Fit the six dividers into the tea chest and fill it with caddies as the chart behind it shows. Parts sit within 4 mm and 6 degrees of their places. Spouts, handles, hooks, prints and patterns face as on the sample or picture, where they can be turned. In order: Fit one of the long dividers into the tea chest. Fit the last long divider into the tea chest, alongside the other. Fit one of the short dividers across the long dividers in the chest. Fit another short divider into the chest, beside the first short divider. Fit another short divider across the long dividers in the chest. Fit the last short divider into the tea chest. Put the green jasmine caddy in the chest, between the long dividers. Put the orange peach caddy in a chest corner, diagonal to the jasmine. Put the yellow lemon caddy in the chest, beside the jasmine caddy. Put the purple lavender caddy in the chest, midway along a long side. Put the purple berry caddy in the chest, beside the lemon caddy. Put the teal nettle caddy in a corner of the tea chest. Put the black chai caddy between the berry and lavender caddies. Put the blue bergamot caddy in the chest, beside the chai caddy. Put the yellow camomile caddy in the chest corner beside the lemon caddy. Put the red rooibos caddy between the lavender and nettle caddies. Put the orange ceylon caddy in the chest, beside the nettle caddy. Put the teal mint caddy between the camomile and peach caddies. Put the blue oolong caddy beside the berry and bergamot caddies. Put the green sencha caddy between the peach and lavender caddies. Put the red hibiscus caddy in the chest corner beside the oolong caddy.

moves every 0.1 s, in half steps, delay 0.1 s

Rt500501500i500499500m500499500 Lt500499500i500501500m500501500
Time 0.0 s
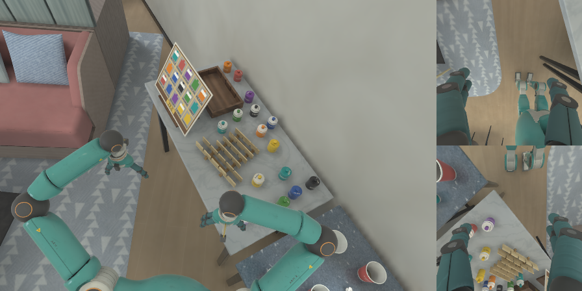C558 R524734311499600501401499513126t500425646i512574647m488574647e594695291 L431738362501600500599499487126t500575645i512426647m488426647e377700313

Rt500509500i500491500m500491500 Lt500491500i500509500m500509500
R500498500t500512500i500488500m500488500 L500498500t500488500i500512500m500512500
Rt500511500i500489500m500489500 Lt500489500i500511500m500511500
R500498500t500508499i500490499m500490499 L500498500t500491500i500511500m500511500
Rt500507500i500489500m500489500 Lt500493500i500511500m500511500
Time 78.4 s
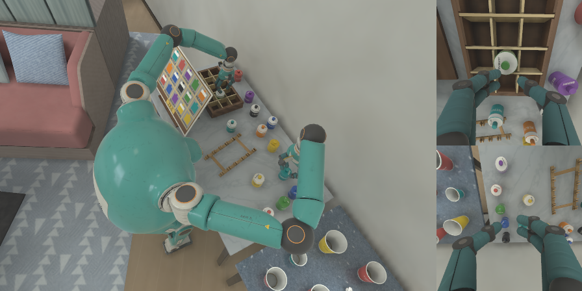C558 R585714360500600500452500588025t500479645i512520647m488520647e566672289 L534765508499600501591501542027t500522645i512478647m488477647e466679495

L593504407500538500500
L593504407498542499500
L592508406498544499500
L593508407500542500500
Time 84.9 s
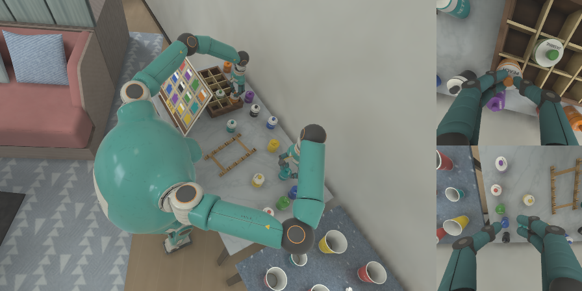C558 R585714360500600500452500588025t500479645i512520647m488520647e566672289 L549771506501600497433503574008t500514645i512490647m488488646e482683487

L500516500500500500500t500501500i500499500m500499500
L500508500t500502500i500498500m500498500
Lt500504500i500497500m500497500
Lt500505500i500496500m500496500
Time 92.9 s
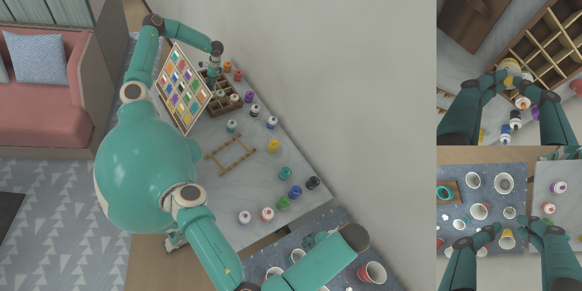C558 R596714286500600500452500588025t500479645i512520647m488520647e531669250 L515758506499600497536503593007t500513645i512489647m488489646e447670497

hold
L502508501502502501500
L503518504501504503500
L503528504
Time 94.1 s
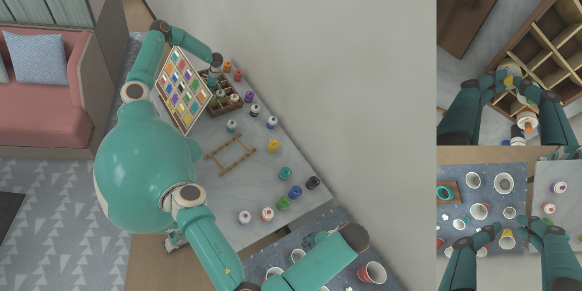C558 R596714286500600500452500588025t500479645i512520647m488520647e531669250 L515775507498600498538503593009t500514645i512488647m488488646e453677498

L498504499t500504500i500497500m500497500
Lt500505500i500496500m500496500
Lt500508501i500491500m500492500
Lt500509501i500490500m500491500
Lt500509501i500491500m500491500
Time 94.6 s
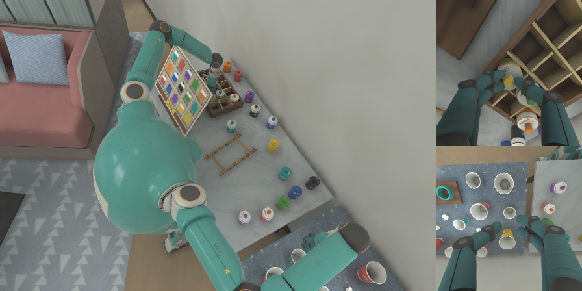C558 R596714286500600500452500588025t500479645i512520647m488520647e531669250 L515775506498600498538502593015t500517644i512485646m488485646e453677498

L499490502t500509501i500494500
L499468502t500505501
L510450490t500496500i500503500m500503500
L526450469t500490498i500508499m500507499
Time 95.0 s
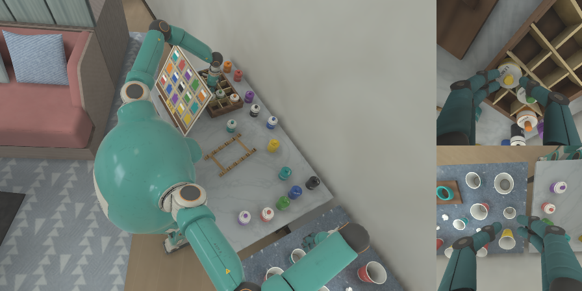C558 R596715286500600500452500588025t500479645i512520647m488520647e531669250 L515772507498600498538502593033t500526645i512476646m488476646e452676498

L543464441t500499500i500501500m500499500e533476486
L560480414500502500500t500497499i500503499m500503499e556480480
L565494397t500502501i500499501m500499501e570486476
L562502386500504500500e574492472
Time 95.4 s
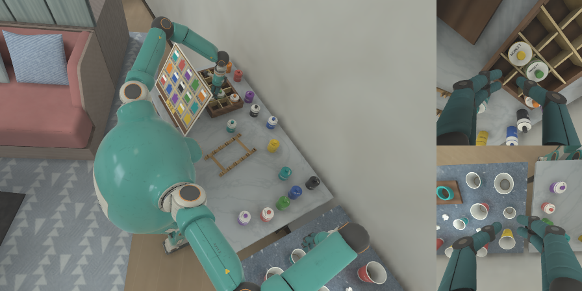C558 R596714286500600500452500588025t500479645i512520647m488520647e531669250 L524764495499600498538502592025t500521645i512480646m488479646e458671495

L557502383500504500500e574492468
L551500380501504498500
L542506377500504500500
L537502377500506500500
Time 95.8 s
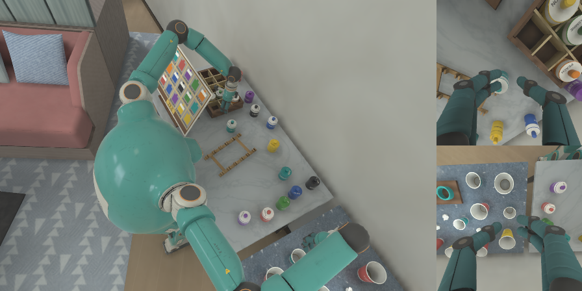C558 R596715286500600500452500588025t500479645i512520647m488520647e531670250 L536765470498600499541502591025t500522645i512479647m488479647e474669488

L531502376498506499500
L526504373498506499500e566492440
L523504374501506498500
L520502372501506498500
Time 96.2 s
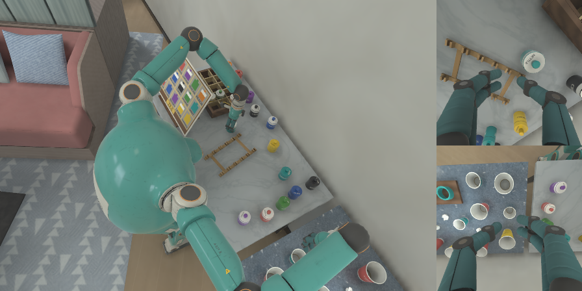C558 R596714286500600500452500588025t500479645i512520647m488520647e531669250 L543765443498600499545502589025t500522645i512479647m488479647e489668477

L514506373
L512502372498504499500
L511502371500506500500
L509504371501506498500
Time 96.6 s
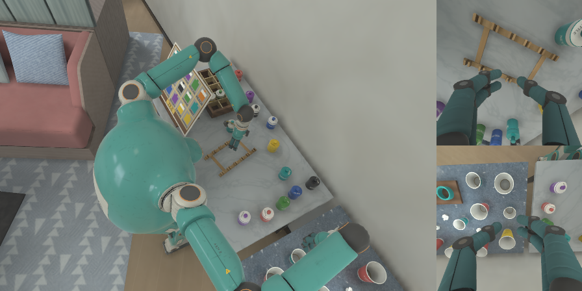C558 R596715286500600500452500588025t500479645i512520647m488520647e531669250 L546766415499600499548501588025t500522645i512479647m488479647e502668461

L509504371501506498500
L509504371499506497500
L509504371498506499500
L511504371500506500500
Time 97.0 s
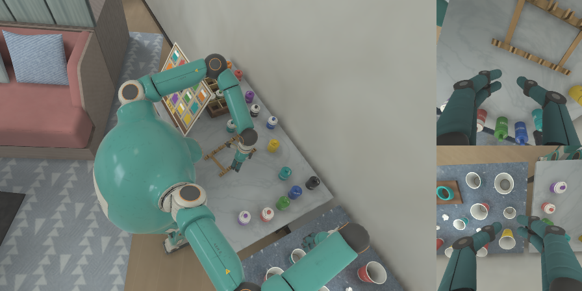C558 R596714286500600500452500588025t500479645i512520647m488520647e531669250 L548767390499600500551500586025t500522645i512479647m488479647e512671441

L513502371
L513502371499504497500
L516504374499504497500
L518504378
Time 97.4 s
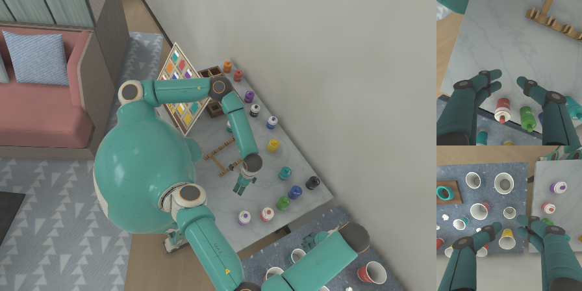C558 R596714286500600500452500588025t500479645i512520647m488520647e531669250 L550767359499600500554500584025t500522645i512479647m488479647e517677417

L517504398501502498500
L515504426499502497500
L511504458
L506502485
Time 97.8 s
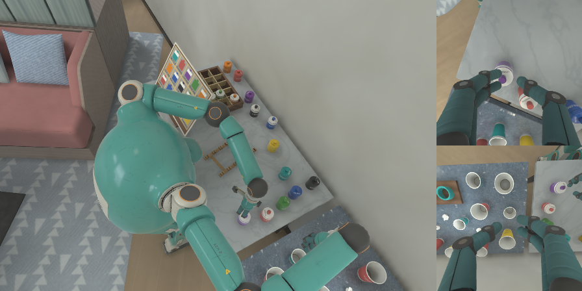C558 R596714286500600500452500588025t500479645i512520647m488520647e531669250 L553768337500600501556500583025t500522645i512479647m488479647e514686396

hold
hold
hold
L503512495
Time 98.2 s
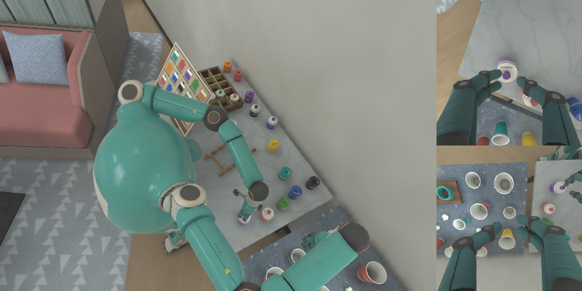C558 R596714286500600500452500588025t500479645i512520647m488520647e531669250 L554769335500600500556500583025t500522645i512479647m488479647e514687394

L505526491
L505534491
L505534496t500496500i500505500m500504500
L502528496i500506500m500505500
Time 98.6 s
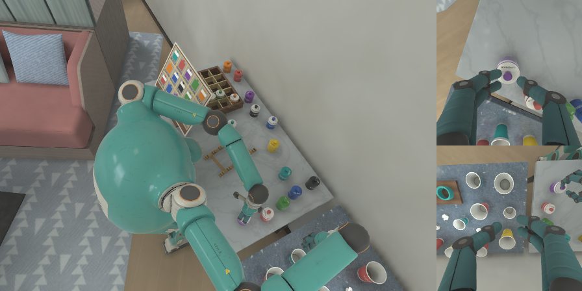C558 R596714286500600500452500588025t500479645i512520647m488520647e531669250 L555773334500600500556500583025t500522645i512479647m488479647e513691391

L501518498t500496500m500505500
L500510500t500496500i500506499m500505500
Lt500496500i500506499m500505500
Lt500496500i500506500m500505500
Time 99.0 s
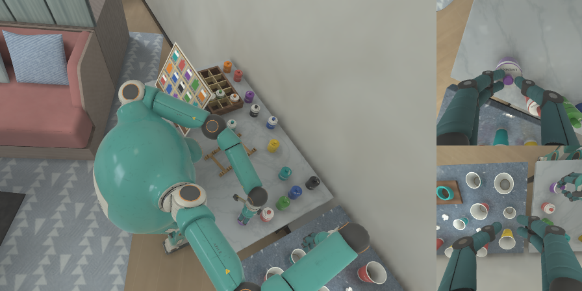C558 R596714286500600500452500588025t500479645i512520647m488520647e531669250 L555777333500600500556500583015t500517645i512485647m488484647e513694390

Lt500501500i500501500m500505500
Lt500501500m500505500
Lt500498499i500502499m500501499
Lt500493498i500505498m500502498
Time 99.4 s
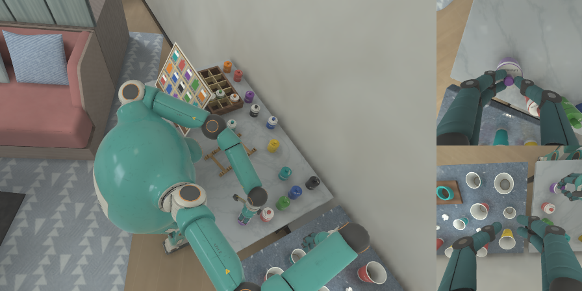C558 R596714286500600500452500588025t500479645i512520647m488520647e531669250 L555778333500600500556500583011t500516646i512488647m488488647e513694390

Lt500490497i500507498m500504498
L500496500
L500478504i500507497
L499460515i500508497m500505498
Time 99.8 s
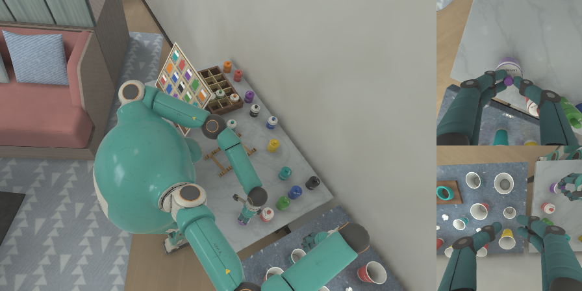C558 R596714286500600500452500588025t500479645i512520647m488520647e531669250 L555777333500600500556500583008t500514645i512488647m488489646e513694390

L495454547500498500500
L492456582499496502500
L490466611499492502500t500492497i500509497m500506498
L485476624499488502500t500491496m500507497
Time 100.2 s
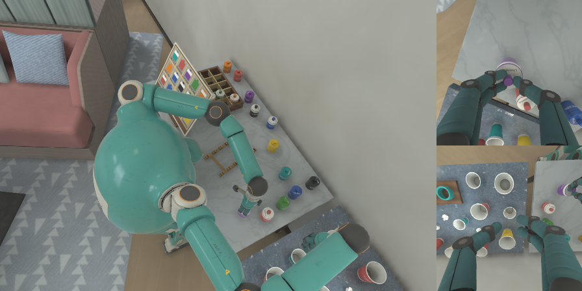C558 R596714286500600500452500588025t500479645i512520647m488520647e531669250 L554770340501600500555500583008t500514645i512488647m488489646e516684402

L483480627501486503500t500490496i500510496
L485480628501484503500
L486482627499482502500e478454604
L485482628499480502500e471458600
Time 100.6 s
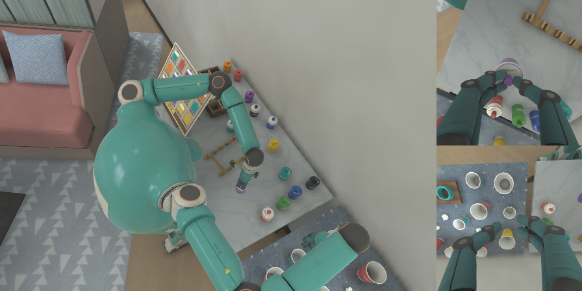C558 R596714286500600500452500588025t500479645i512520647m488520647e531669250 L551764370500600499546500589007t500514645i512489647m488490646e515672427

L486482627502478501500e464466596
L486482627502476501500e457472595
L486482627501476503500
L486482627499478502500
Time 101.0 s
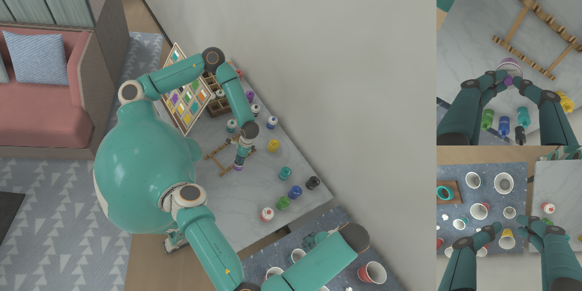C558 R596714286500600500452500588025t500479645i512520647m488520647e531669250 L549760397501600499531501595007t500514645i512489647m488490646e507664448

L486480627500478500500
L486482627500478500500
L486484627502476501500
L488484628501476503500
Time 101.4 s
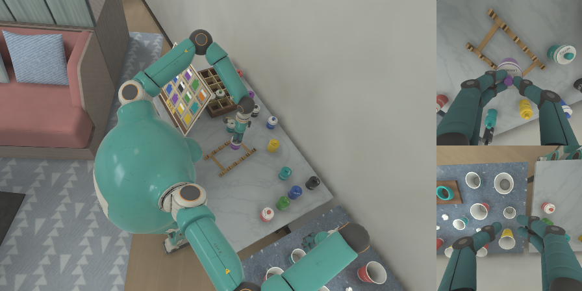C558 R596714286500600500452500588025t500479645i512520647m488520647e531669250 L546756425501600498515501599007t500514645i512489647m488490646e495661467

L488486628499476502500
L488488628500478500500
L488490628500478500500
L486492627500478500500e449506536
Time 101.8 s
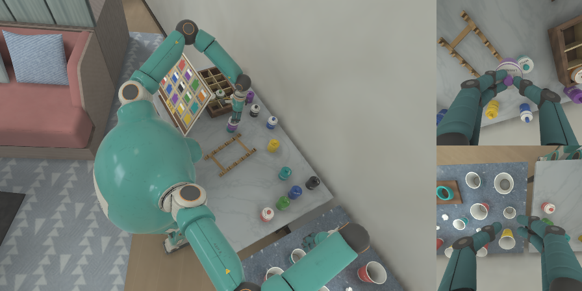C558 R596714286500600500452500588025t500479645i512520647m488520647e531669250 L543753452500600498497502600007t500514645i512489647m488490646e481662481

L488492628502476501500
L488490628502476501500
L488494628500476500500
L488496628500478500500
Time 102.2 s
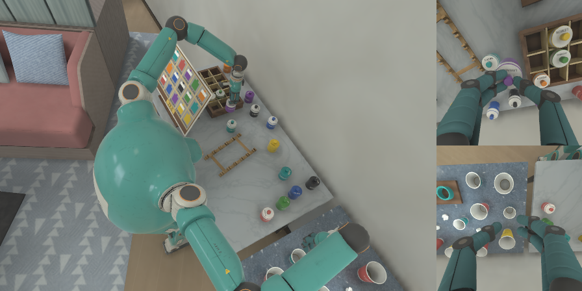C558 R596714286500600500452500588025t500479645i512520647m488520647e531669250 L540751480500600498480502598007t500514645i512489647m488490646e471664488

L487498629500480500500
L487498629503480499500
L488498628503482499500
L490500624502486501500
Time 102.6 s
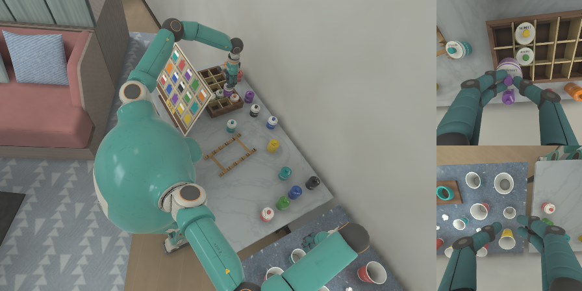C558 R596714286500600500452500588025t500479645i512520647m488520647e531669250 L537751508501600497465503593007t500514645i512489647m488490646e467670492

L490504611500488500500
L493510592501490498500
L496520557503494499500
L497532526
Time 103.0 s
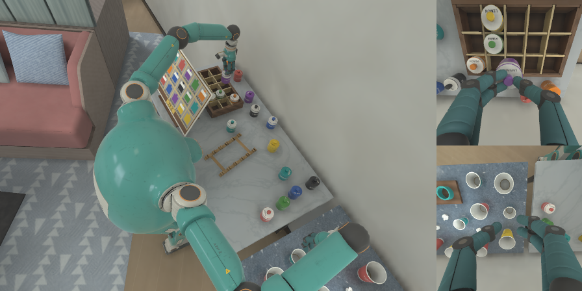C558 R596714286500600500452500588025t500479645i512520647m488520647e531669250 L535752531501600497456503590007t500514645i512489647m488490646e473680492

L500528509502498501500
L501520503
hold
hold
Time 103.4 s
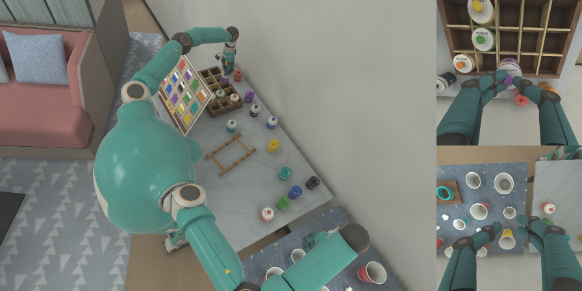C558 R596714286500600500452500588025t500479645i512520647m488520647e531669250 L534757535501600497455503589007t500514645i512489647m488490646e475685492

hold
L500500500
L500502500
L499510497498500499500
L499520493
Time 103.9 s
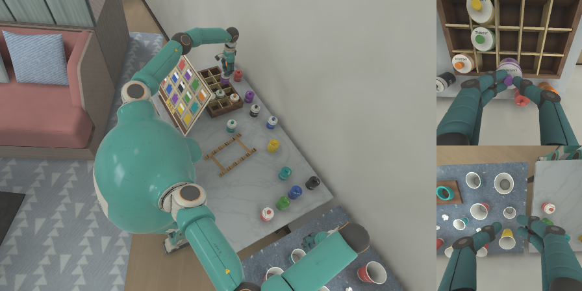C558 R596714286500600500452500588025t500479645i512520647m488520647e531669250 L534758535501600498455502589007t500514645i512489647m488490646e475685492

L498528495
L498534499
L500540500
L500544500
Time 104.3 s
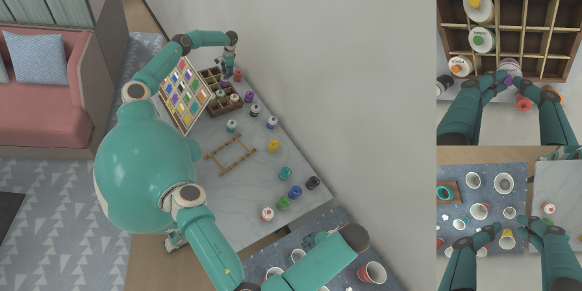C558 R596714286500600500452500588025t500479645i512520647m488520647e531669250 L534763534501600497455503589007t500514645i512489647m488490646e475688492

L500544500m500505498
L500540500t500492497i500507497m500504499
L500528500t500497499i500502499m500501499
L500518500t500501500i500499500m500499500
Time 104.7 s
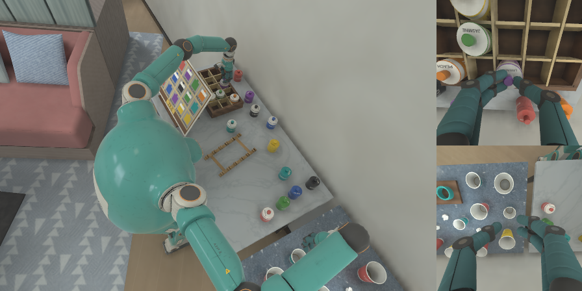C558 R596714286500600500452500588025t500479645i512520647m488520647e531669250 L534772534501600497455503589007t500514645i512489647m488490646e477693492

Lt500502500i500498500m500498500
Lt500504500i500497500m500497500
Lt500505500i500496500m500496500
Lt500508500i500492500m500491500
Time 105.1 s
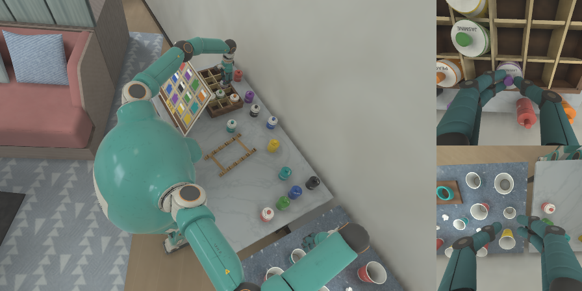C558 R596714286500600500452500588025t500479645i512520647m488520647e531669250 L534775534501600497455503589011t500516645i512486647m488488646e477695491

Lt500509501i500491500m500493500
Lt500509501i500491500
L500494500t500507501i500493500
L499476502t500506501
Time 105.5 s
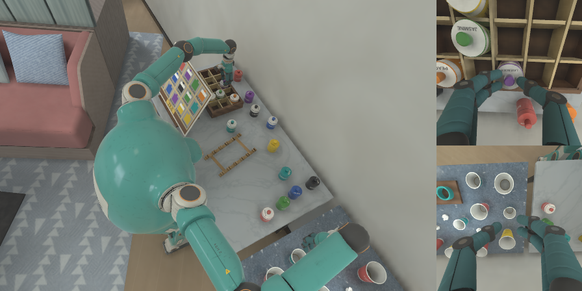C558 R596715286500600500452500588025t500479645i512520647m488520647e531669250 L534775534501600497455503589025t500522645i512479646m488480646e477695491

L499460502t500501500i500500499
L500456500t500493499i500505499m500503499
L500466500t500495500i500504500m500500501
Lt500499500i500500501m500501500
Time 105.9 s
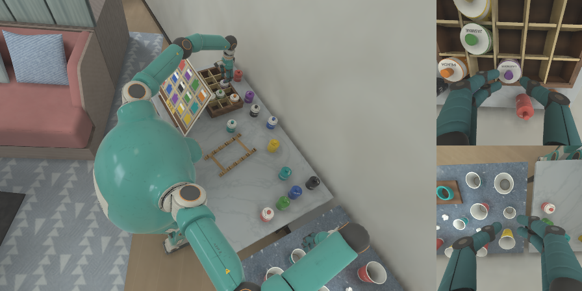C558 R596714286500600500452500588025t500479645i512520647m488520647e531669250 L534768534501600497455503589030t500525645i512477646m488480646e476691492

L500496500t500496499i500503500m500503500
Lt500499500i500501500m500499500
Li500501500
Lt500501501 B503500500
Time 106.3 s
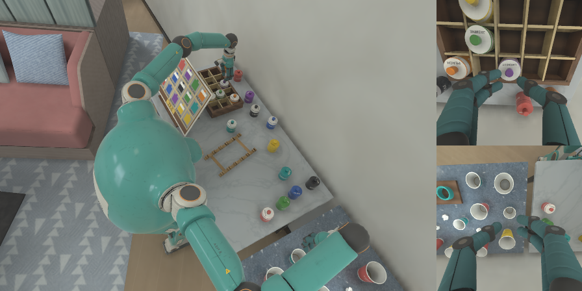C558 R596714286500600500452500588025t500479645i512520647m488520647e531669250 L534766534501600497455503589024t500521645i512479646m488482646e475689492

B515502499
B531504497
B542505496
B544506496
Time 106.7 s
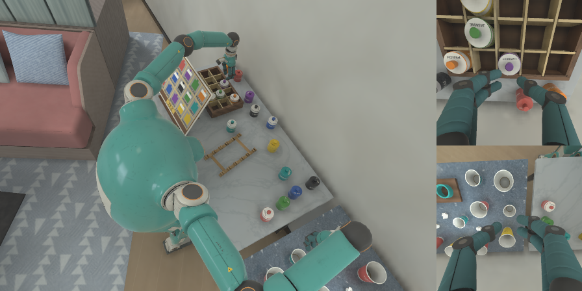C558 R599714288500600501452500588025t500479645i512520647m488520647e536669254 L539765536502600497455503589025t500522646i512479646m488480647e481689496

B535505497
B519502499
hold
hold
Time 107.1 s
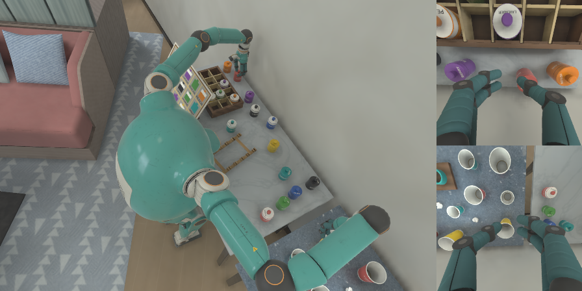C558 R613715297499600500453500588025t500479645i512520647m488520647e547669262 L554767546501600497456503590025t500522646i512479646m488480647e494689504

hold
hold
hold
hold
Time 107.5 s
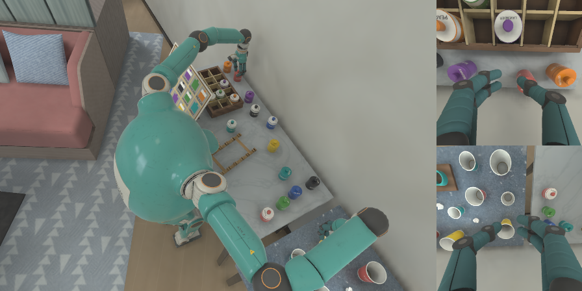C558 R611714296500600500453500588025t500479645i512520647m488520647e547669261 L553766545501600497456503590025t500522646i512479646m488480647e494689504

hold
hold
hold
L514502482500508500500
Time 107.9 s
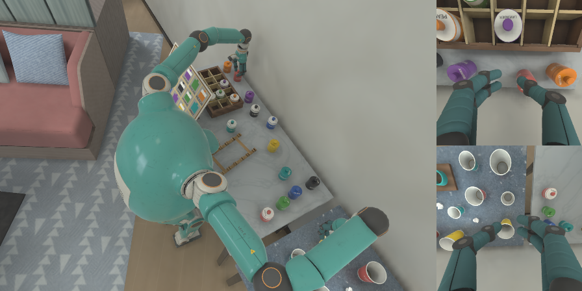C558 R611714296500600500453500588025t500479645i512520647m488520647e547669261 L553766545501600497456503590025t500522646i512479646m488480647e494689504

L528504460502516501500
L548504435502526501500
L560508416502534501500
L566508410502538501500
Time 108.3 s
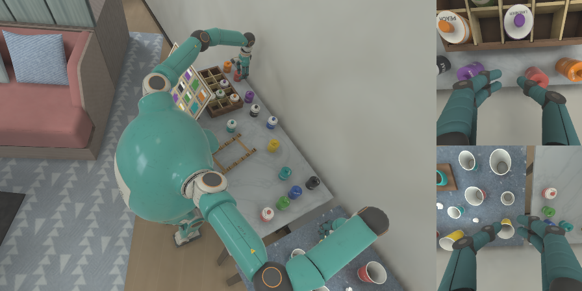C558 R612714296500600500453500588025t500479645i512520647m488520647e547669261 L557766539501600498463502593025t500522646i512479646m488480647e496688502

L563508415503536499500
L547506437503530499500
L530504457500522500500
L516502479500512500500
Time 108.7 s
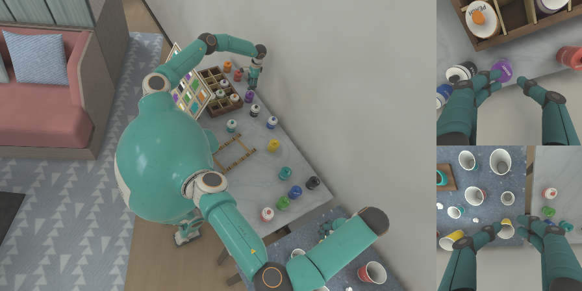C558 R612714296500600500453500588025t500479645i512520647m488520647e547669261 L571768520500600500491500600025t500522646i512479646m488480647e503687497

hold
hold
hold
L497512501
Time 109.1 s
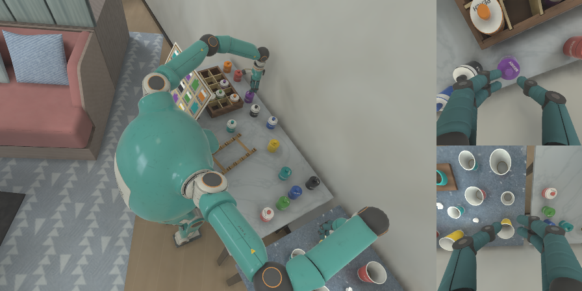C558 R612714296500600500453500588025t500479645i512520647m488520647e547669261 L573769517500600500496500600025t500522646i512479646m488480647e505688496

L496526503
L499536502
L501534503t500495500i500504500m500504500
L500528500m500505500
